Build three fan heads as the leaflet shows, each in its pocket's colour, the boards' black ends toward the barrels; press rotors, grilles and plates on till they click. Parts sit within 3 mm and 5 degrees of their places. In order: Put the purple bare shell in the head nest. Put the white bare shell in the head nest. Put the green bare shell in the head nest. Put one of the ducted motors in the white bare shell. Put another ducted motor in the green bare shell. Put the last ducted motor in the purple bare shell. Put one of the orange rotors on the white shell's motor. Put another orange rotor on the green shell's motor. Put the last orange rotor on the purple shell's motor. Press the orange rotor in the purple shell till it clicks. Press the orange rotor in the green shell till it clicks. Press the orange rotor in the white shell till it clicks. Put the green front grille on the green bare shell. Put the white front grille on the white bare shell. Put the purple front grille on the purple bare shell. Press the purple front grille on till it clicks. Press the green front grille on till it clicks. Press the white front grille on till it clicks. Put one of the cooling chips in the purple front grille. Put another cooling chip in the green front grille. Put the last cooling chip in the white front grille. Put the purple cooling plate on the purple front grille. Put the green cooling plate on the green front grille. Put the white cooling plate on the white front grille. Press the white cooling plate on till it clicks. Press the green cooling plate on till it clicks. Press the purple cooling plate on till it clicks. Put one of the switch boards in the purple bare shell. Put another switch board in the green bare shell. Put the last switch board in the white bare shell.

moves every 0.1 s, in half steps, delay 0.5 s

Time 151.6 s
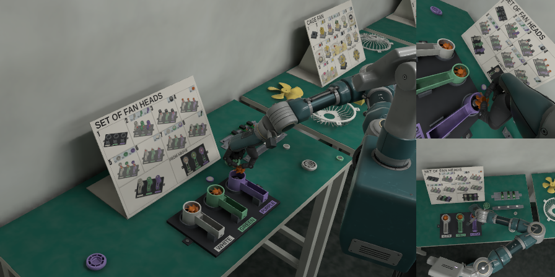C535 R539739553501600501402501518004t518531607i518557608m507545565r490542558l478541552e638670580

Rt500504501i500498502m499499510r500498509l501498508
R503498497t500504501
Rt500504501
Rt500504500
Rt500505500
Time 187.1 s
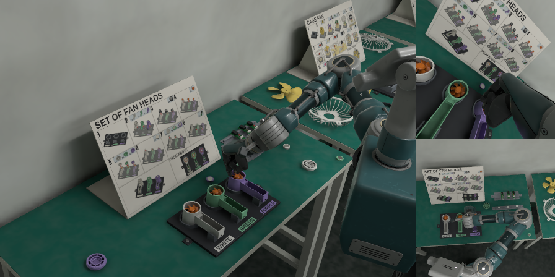C535 R532737543500600501424500565000t521544580i517549625m506544574r490540566l478539560e610667582

R500520497
R501522499
R503526497
hold
Ri499503501
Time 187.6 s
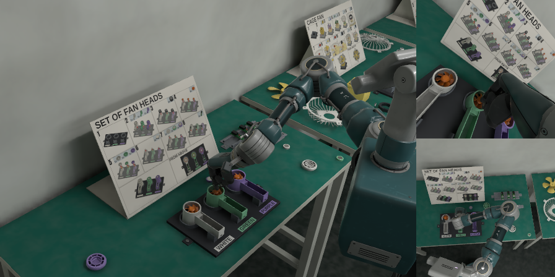C535 R524742533501600501424500565000t521544580i517547624m506544574r490540566l478539560e592668578

R506524494
Ri499504501
R507522496
R507514496
R506500494i499506502
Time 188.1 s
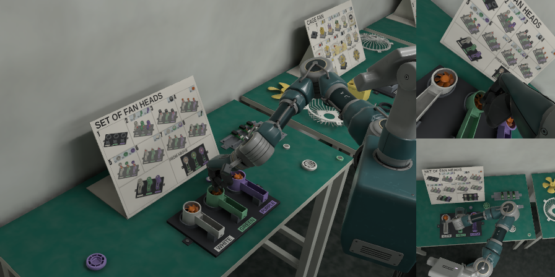C535 R523743534498600501424498565000t521544580i518543623m506544574r490540566l478539560e592669578

R501482493i499505502
R493468484i499505502
R476466465e463482486
R459478445i500501500e431484470
R444490432i500499500e413494457
R440498428e413500454
R449510435e427508454
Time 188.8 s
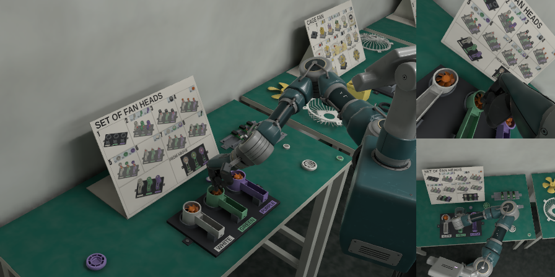C535 R523741533500600501424500565000t521544580i517548624m506544574r490540566l478539560e592669578

R461514449
R479524470
R492522486
R501526496
R501522499
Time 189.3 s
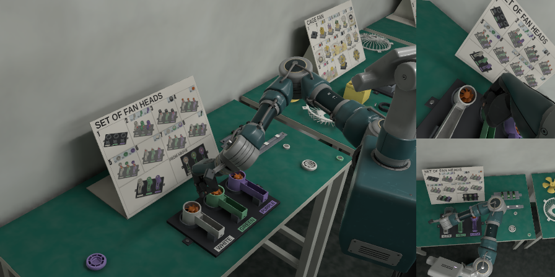C535 R511738518500600501424500565000t521544580i517548624m506544574r490540566l478539560e575666570

R503522497
R503528497i500501501
hold
Ri499505502
Ri499504501
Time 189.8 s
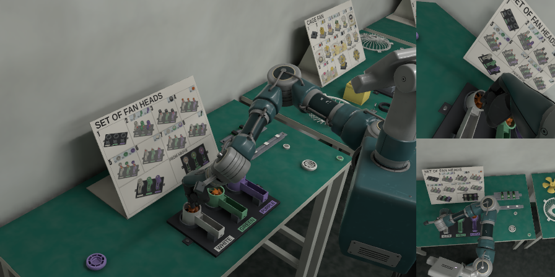C535 R506743513499600501424499565000t521544580i517546624m506544574r490540566l478539560e567669564

Ri499505502
R507520493i499507503
R509512492
R507502493i498509503
R506486497
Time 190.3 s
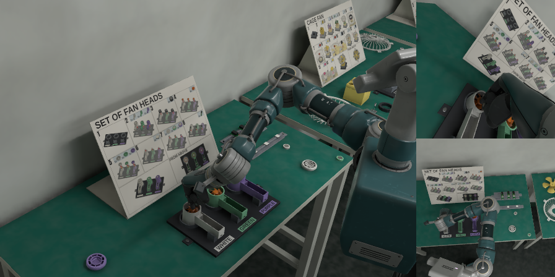C535 R506743514498600501424498565000t521544580i518543623m506544574r490540566l478539560e567670564

R504472499i499508502
R501466499i499503501e506474506
R503474497i500499500
R501486496
Ri500498499
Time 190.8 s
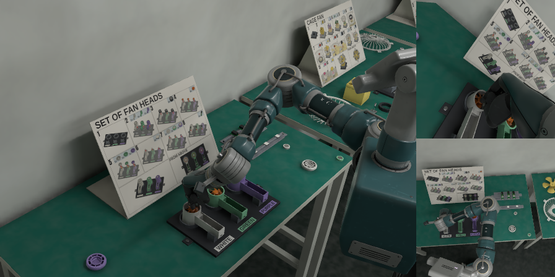C535 R506743513499600501424499565000t521544580i518546624m506544574r490540566l478539560e567670564

hold
R501498499
Ri500499500
Ri500498500
Ri500499500
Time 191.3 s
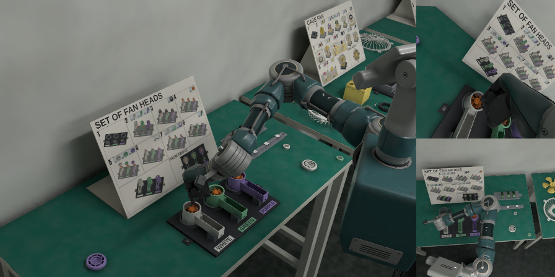C535 R507737513500600501424499565000t521544580i517549625m506544574r490540566l478539560e567666565

R503500497i500501500
hold
hold
hold
Rt500500501i499503501
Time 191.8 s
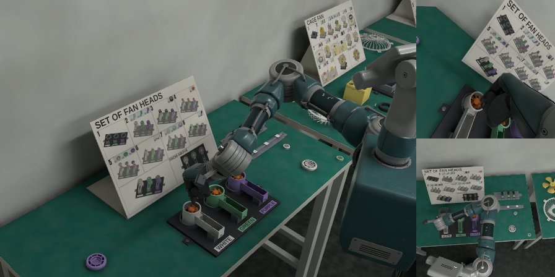C535 R506737513500600501424499565000t521544580i517547624m506544574r490540566l478539560e567666565

Rt500500510i499513504m500500507
Rt497488533i500533505m499508527
Rt495462542i504548501m499535545
Rt495446529i504546497m500558540l501500500
Ri504525497m501551520
Rt499480499i504515496
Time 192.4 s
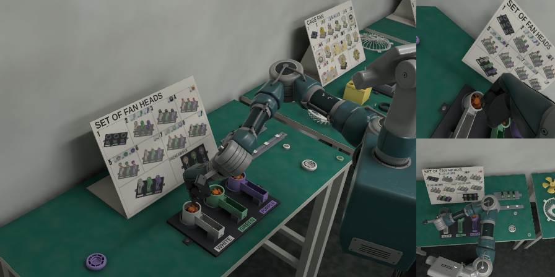C535 R507737513500600501424499565000t521544580i517546624m506544574r490540566l478539560e567666565

Rt499493498m501510499
Rt500497499
hold
hold
hold
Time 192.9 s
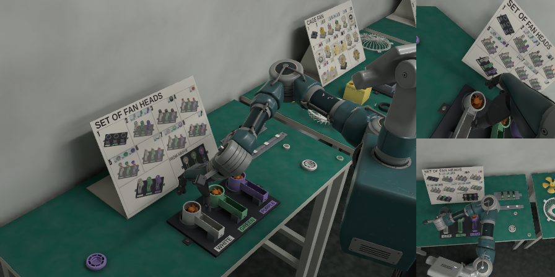C535 R507737513500600501424499565093t515492624i521601626m506600626r490540566l478539560e567666565

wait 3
R504498507t500509501i500492501m500496500
R507498516500502500500t500515501i500486501m500490500
R514496528500506500500t500516501i500486501m500487500
R518494538500510500500t500507500i500495500m500487500
R525492554500512500500t500505500i500495500m500495500
R531492565500514500500m500495500e558490536
R535490578500516500500t500507500m500499500r500500499
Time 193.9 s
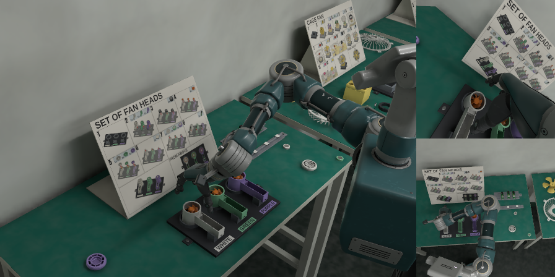C535 R507737514500600501424499565096t515490623i524603625m506605625r490540566l479539560e568666565

R538490589500518500500t500501500m500498500r501500500
R542492596501520499500m500499500r501500500
R545490599503520500500r500500501
R545490599501520501500r499500500e593496526
R545492599500522500500e590498520
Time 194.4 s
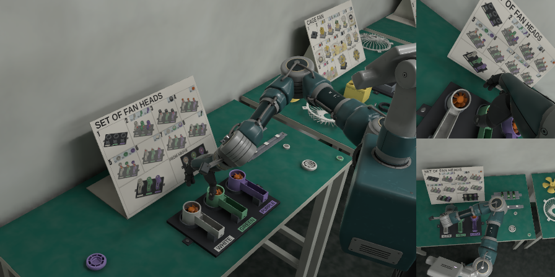C535 R512736526500600500430500571068t515506624i524588625m506590625r490540566l479539560e578666572

R542496599500522500500e585504515
R543500601501522499500e582506512
R543508601503520500500e574508506
R542518596501520501500e564512502
R536536582501518501500e548512500
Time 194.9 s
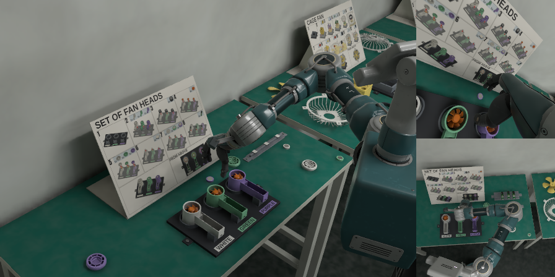C535 R523734551500600501443499582066t515507624i524588625m506588625r490540566l479539560e600665580

R531550565500514500500
R520556540500510500500
R510554521
R504542507
R503528500
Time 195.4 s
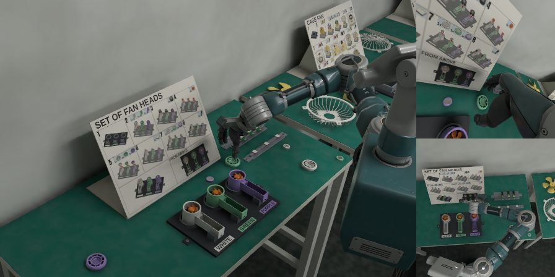C535 R534735577500600501459499591066t515507624i524588625m506588625r490540566l479539560e620666583

R503514497
hold
R500498497
hold
hold
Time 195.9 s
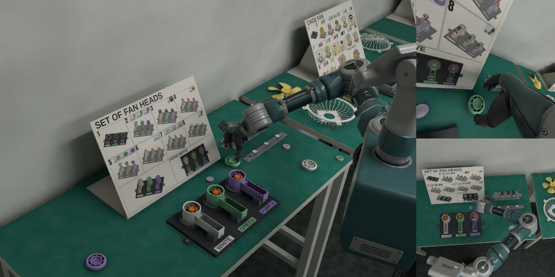C535 R538748587500600500466500594066t515507624i524588625m506588625r490540566l479539560e622669582

hold
R501506496501500499500
R501514496
R501520496
R501520499
R501518499
R501512499
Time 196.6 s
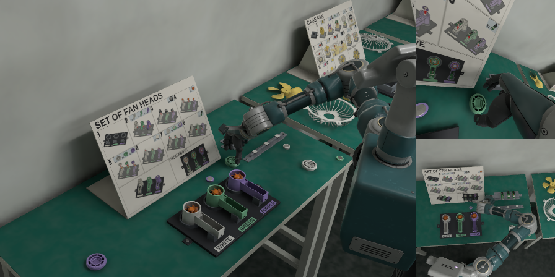C535 R539750587500600500466500594066t515507624i524588625m506588625r490540566l479539560e622670583

R503506497
hold
hold
hold
R500500497t500506500i500495500m500495500
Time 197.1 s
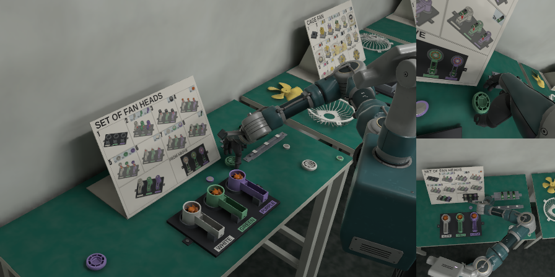C535 R539755587501600501466499594066t515507624i524588625m506588625r490540566l479539560e620671583

R500502497
R500502497t500505500i500495500m500495500
Rt500504500i500495500m500495500
Rt499504500i500495500m500495500
Rt499504500i500495500m500495500
Rt500504500i500495500m500495500
Rt500499500i501500500m501500500
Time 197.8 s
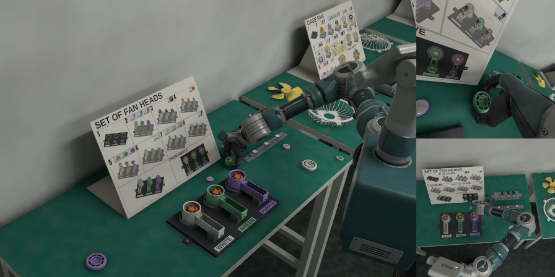C535 R539756587501600501466499594058t515511624i524584625m506584625r490540566l479539560e620672582

Rt501504500i500499500m500499500r500500499
Rt501510499i499497500m500497499r500500497l500500497
R500492497t501512499i499495500m499495499l501500497
R500484497i499494499r500500497
R497474494t500511499i500492499m500493499r500500497l501501498
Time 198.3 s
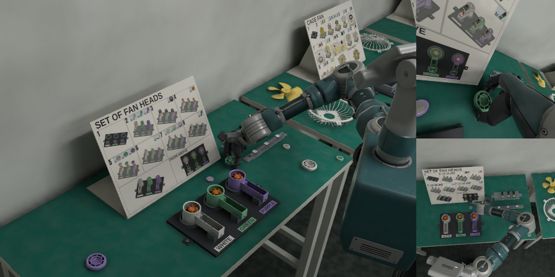C535 R539756587501600501466499594048t515515624i524577625m506578625r490540566l479539560e620672582

R492468489l501500498
R480464477t500512498i500493499r500500497l500500498
R470464467500498500500i499494499l500500498e470486501
R462462453500496500500t501513498r500501497l500500498
R461462443501496499500
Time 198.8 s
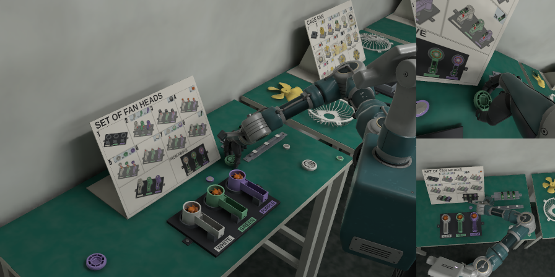C535 R538755587501600501466499594046t515517624i523577626m506578625r490540563l479539557e620671583

R459460428500496500500r500501498l500501498
R462460416500494500500
R465460408500494500500
R472462401499494499500r500501499l500501499e431478484
R478464395499494499500
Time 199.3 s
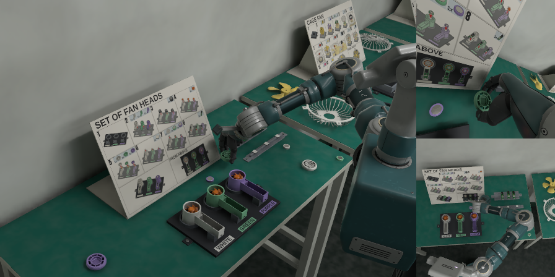C535 R533747581501600501465499594045t515516624i524576625m506577625r490540559l479540553e615669582

R485468394500494500500
R498482398501494499500r499501499
R506492410500494500500
R512512429
R512526452e470508487
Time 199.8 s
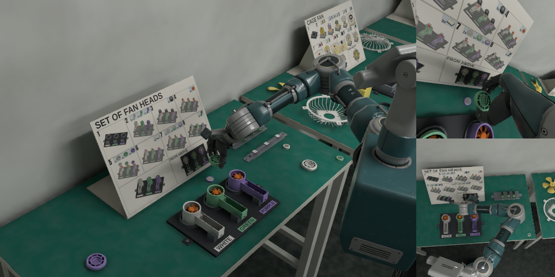C535 R523737560501600501461499592045t515516624i524576625m506577625r490541557l478541551e599666580

R509530475
R504522487
R504512496
R501504499
hold
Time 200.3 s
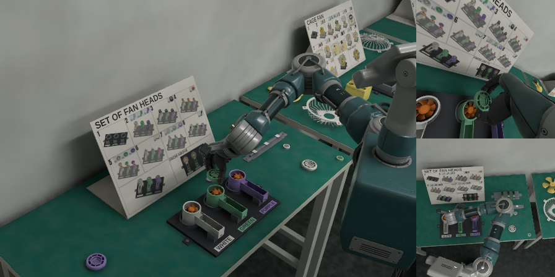C535 R522733536500600501457499590045t515516624i524576625m506577625r489542556l478542551e584665575

hold
R500500497501502499500
R500500497501504499500
R499502496501506499500
R500506494501506501500
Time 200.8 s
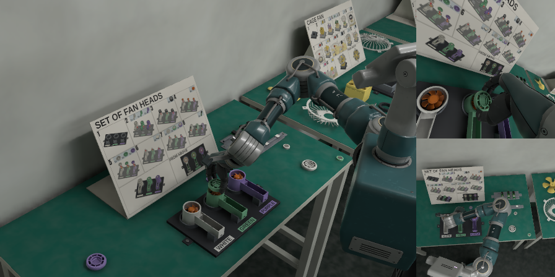C535 R523738533500600501457499590045t515516624i524576625m506577625r489542556l478542551e581667574

R500512494501506501500
R500516497
R501514499
R501508499
hold
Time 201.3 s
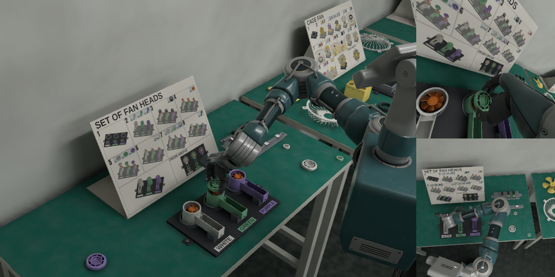C535 R523739533501600502460499591045t515516624i524576625m506577625r489542556l478542551e580667573

R500502497
hold
hold
Rt502509499i500496500m499495499
Rt500503500i500499500m500498500
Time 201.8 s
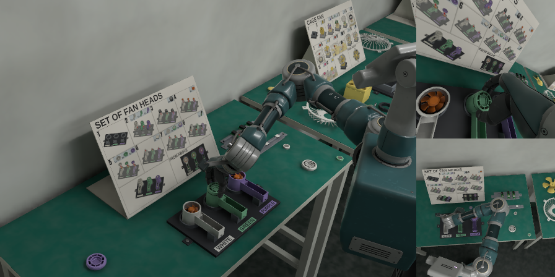C535 R522742533501600502461498592045t515516624i524576625m506577625r489542556l478542551e578669572

Rt500499500i500501500m500501500
Rt500499500i500501500
Rt500498500i500502500m500502500
Rt500498500i500502500m500503500
Rt500495500i500506500m500506500r500499501l500499501
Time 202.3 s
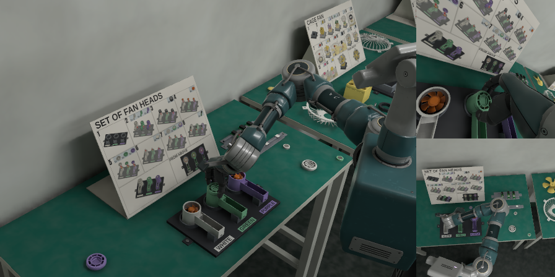C535 R522742533501600502461498592046t515516624i524577626m506577626r489542556l478542551e578669572

Rt500493500i500508500m500508500r501497503
Ri500507500r500498506l501498505
Rl501499504
R503496497r500500503
R503488497r500500502l500500502
R501478499r500500502
R500464503r500500502l500500502
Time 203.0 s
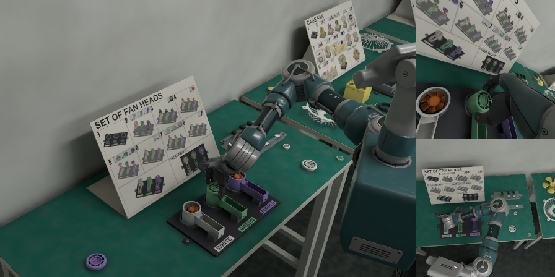C535 R522742533501600502461498592060t515509625i524584626m506584626r490541557l478541552e578669572

R503454511r500500502
R510450533500498500500r500500502l501500502
R518454555500496500500e568472529
R534466577500496500500e595478536
R548478591500494500500e620492536
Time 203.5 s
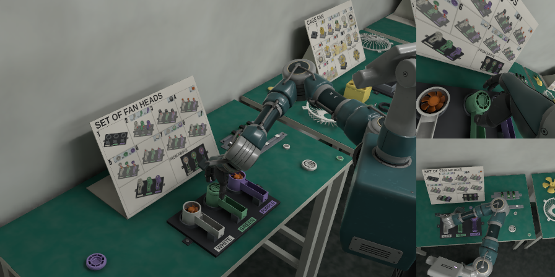C535 R523740533501600502461499592066t515506624i524587626m506587626r490540563l478539557e579668572

R560492595500494500500e637504533
R569498592501494501500
R577504587501494501500
R583510581500494500500
R589512575500492500500
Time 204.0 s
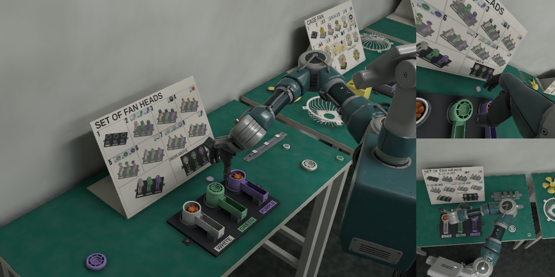C535 R526729544501600502460499591066t515506624i524587626m506587626r490540566l479539559e592663578

R593514568501492501500
R597516561503494500500
R602518557501494499500e639528441
R603520550500494500500e630526430
R606522544501494501500e629524417
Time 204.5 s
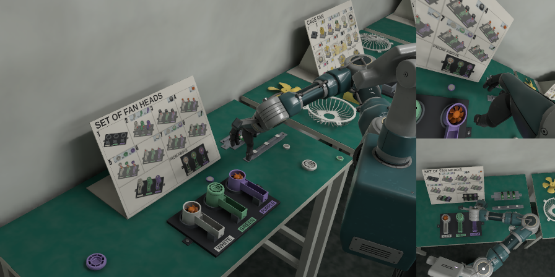C535 R542729565501600501455499589066t515506624i524587626m506587626r490540566l479539559e628666582

R610526534501494501500e615516409
R610528526500494500500
R606532516500494500500
R595534508
R575538499500496500500e550494434
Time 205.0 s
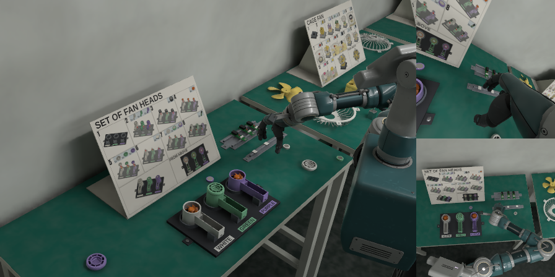C535 R569734583501600501449499586066t515506624i524587626m506587626r490540566l479539559e664673570

R555538496
R533534496
R514526497
hold
R497504497
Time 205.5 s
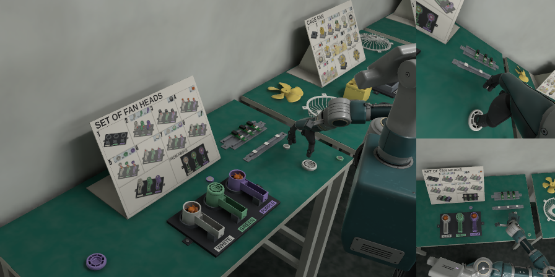C535 R597742589500600501444499583066t515506624i524587626m506587626r490540566l479539559e688673547

hold
hold
hold
hold
R497500500
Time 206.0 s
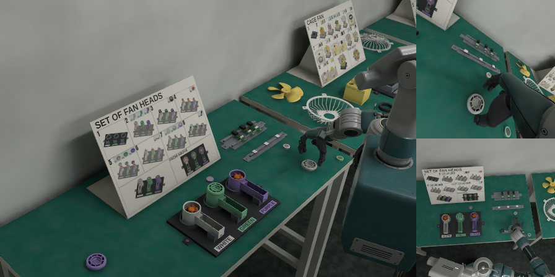C535 R605750589500600501443499582066t515506624i524587626m506587626r490540566l479539559e693674540

R494500500
hold
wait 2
R500508494
R500516492499500499500
R500522494
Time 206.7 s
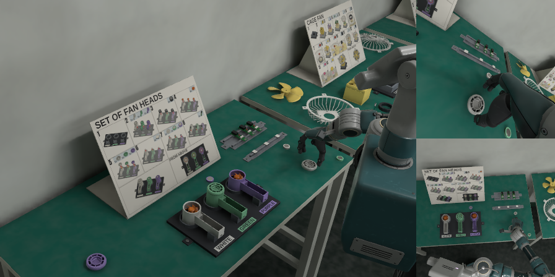C535 R604750589500600501443499582066t515506624i524587626m506587626r490540566l479539559e692674541

R500524497
R499522499
R499516499
R499508499
hold
hold
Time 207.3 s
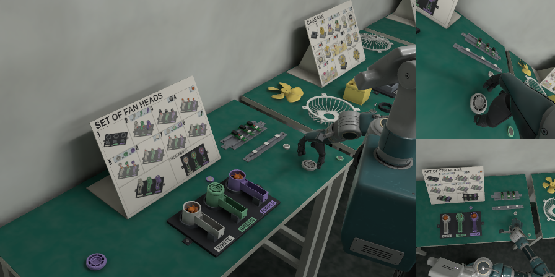C535 R604752588501600500443500582066t515506624i524587626m506587626r490540566l479539559e692675541

R499502496t500502500i500498500m500497500
R499504496t500505500i500496500m500495500
Ri500496500m500495500
Rt500504500i500496500m500495500
Rt500504500i500496500m500495500
Rt500504500i500495500m500494500
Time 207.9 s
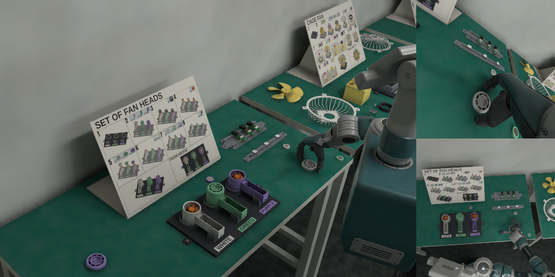C535 R604756588501600500443500582066t515506624i524587626m506587626r490540566l479539559e691676542

Rt500504500i500495500m500494500
Rt500504500i500495500m500494500
Rt500499500i500494500m500499500
Ri500498500
R499494499t500505500m500497499
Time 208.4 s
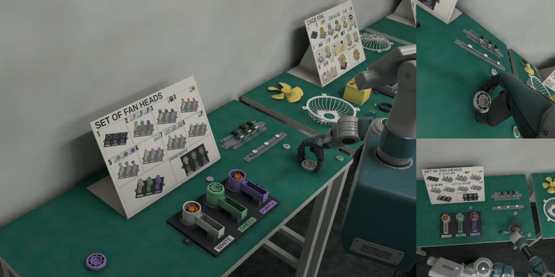C535 R604756588501600500443500582054t515512624i524582626m506580626r490540566l479539559e691677542

R497484497t501512499i499497499m500494498r500501498l500500498
R493474496500498500500t501514498i499495499m500493498r500500497
R486468494500496500500r500500497l501500497e501488501
R472466489500490500500i499494499m500493498r500500497e494488511
R458464483500484500500r500500497l501501498e487490521
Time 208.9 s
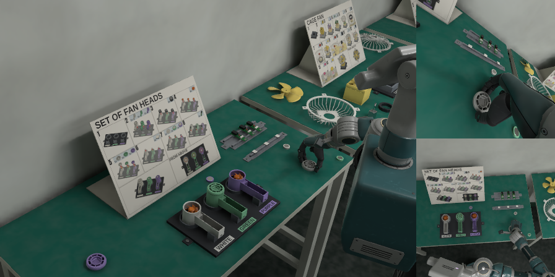C535 R604756588501600500443500582048t515512625i524575626m506576626r490540566l479539559e691677542

R444466474499478499500r500500497l500500498
R432468469500476500500
R421472460500470500500t500513499r500501497l500500498
R415472454500466500500
R410472449500464500500e446500559
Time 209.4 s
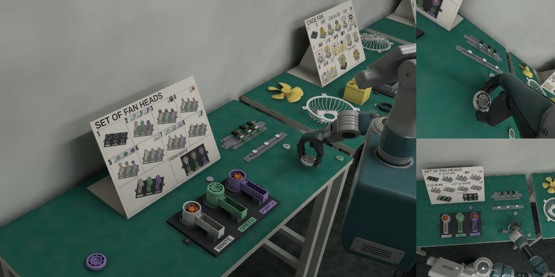C535 R602750587500600500441500580045t515515624i524576625m506575625r490540562l479540556e691674542

R408474444500462500500r500501498l500501498
R408476442500462500500
R411478439499462501500
R411478436499462501500i500494499m500493499r499502499l500501500
R413480435500462500500
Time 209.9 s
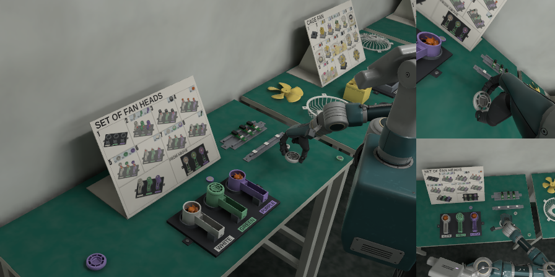C535 R587743580501600500425500567045t515514624i524575625m506574625r490541558l479540553e683672554

R414480433500460500500
R414482433499460501500
R414482430499462501500
R417482427500462500500
R418484426500460500500
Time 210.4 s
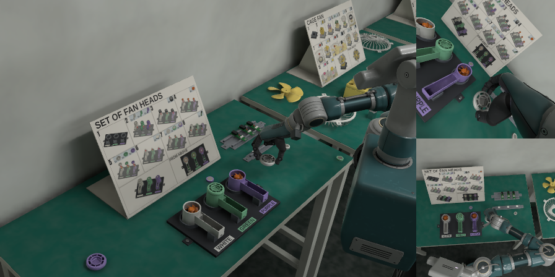C535 R561736564501600500406500535045t515514625i524575625m506575625r490542556l478541551e664671570

R421486426499460501500
R423488425499462501500
R425488422499462501500
R425494419499462501500
R428498419500462503500
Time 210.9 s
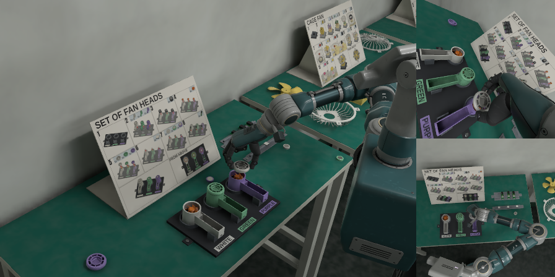C535 R539732547501600501400501501045t515514625i524575625m506574626r489543556l478542551e637669581

R437508422500464503500
R445516428499468501500
R462528445500478500500
R476536462500486500500
R489534480500492503500e470478490
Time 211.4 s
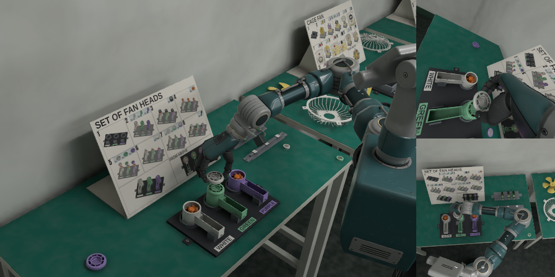C535 R518729528501600500406501467045t515514625i524575625m506574626r489543556l478542551e609668582

R496526490
R499510496
hold
hold
hold
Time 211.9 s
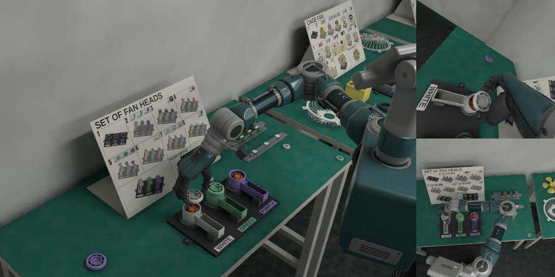C535 R506735513501600501417501445045t515514625i524575625m506574626r489543556l478542551e589672577

hold
hold
R503500497
R504500496
hold
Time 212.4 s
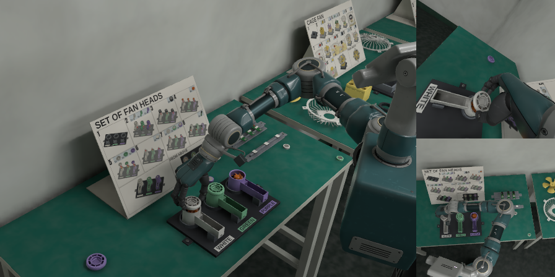C535 R505738512500600500418500443045t515514625i524575625m506574626r489543556l478542551e586668576

R503498497
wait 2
R501502501503500500500
R503506503504498501500
R501512501504498501500
R501518499
R501518499
R501512499
